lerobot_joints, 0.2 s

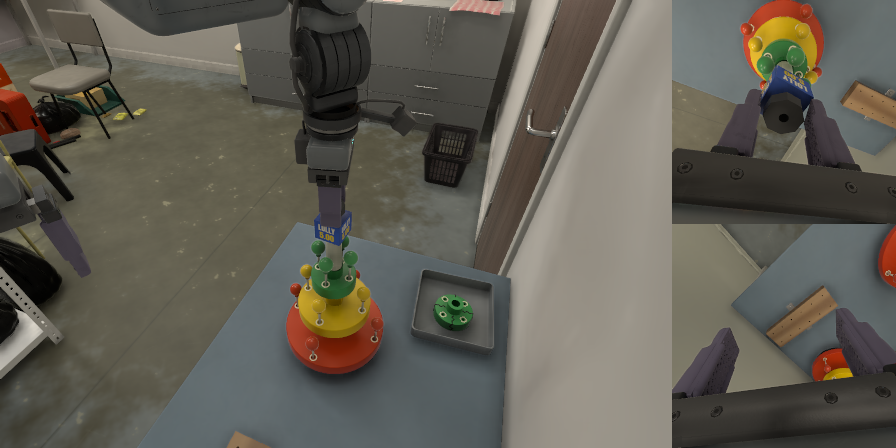R joints -28 129 11 126 -52 15 144, 376 -380 1149, 0 0 -100, 0 100 0, 94. L joints 100 5 -109 100 -70 6 49, 408 -24 1088, 0 0 -100, 70 -71 0, 44. Torso joints 575. Base. Camera 744 -276 1429, -59 45 -67, 61 79 -1
{"right_j1.pos": -28.2, "right_j2.pos": 128.8, "right_j3.pos": 10.8, "right_j4.pos": 125.7, "right_j5.pos": -52.1, "right_j6.pos": 14.6, "right_j7.pos": 144.4, "right_grip.pos": 100, "left_j1.pos": 99.8, "left_j2.pos": 5.0, "left_j3.pos": -109.2, "left_j4.pos": 99.9, "left_j5.pos": -70.3, "left_j6.pos": 6.4, "left_j7.pos": 49.1, "left_grip.pos": 46, "t1.pos": 574.6, "forward.pos": 0.0, "left.pos": 0.0, "turn_left.pos": 0.0}

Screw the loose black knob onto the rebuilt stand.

{"right_j1.pos": -28.2, "right_j2.pos": 128.8, "right_j3.pos": 10.8, "right_j4.pos": 125.7, "right_j5.pos": -52.1, "right_j6.pos": 14.6, "right_j7.pos": 144.4, "right_grip.pos": 100, "left_j1.pos": 99.5, "left_j2.pos": 5.0, "left_j3.pos": -109.0, "left_j4.pos": 99.7, "left_j5.pos": -70.5, "left_j6.pos": 6.2, "left_j7.pos": 75.0, "left_grip.pos": 46, "t1.pos": 574.6, "forward.pos": -0.3, "left.pos": 0.0, "turn_left.pos": 0.0}
